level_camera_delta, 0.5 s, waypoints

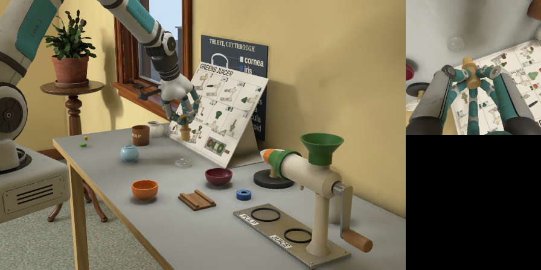R -54 383 1496, 26 91 33, 59 -42 70, 23, tips 0 -21 146, 20 -7 146, 12 16 146, -11 15 146, -18 -6 147. Base. Camera 532, 0 28 96, 100 0 0

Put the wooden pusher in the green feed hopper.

R587425339499500501485t500510495i484505492m490488492r508489493l516505491 B500500500
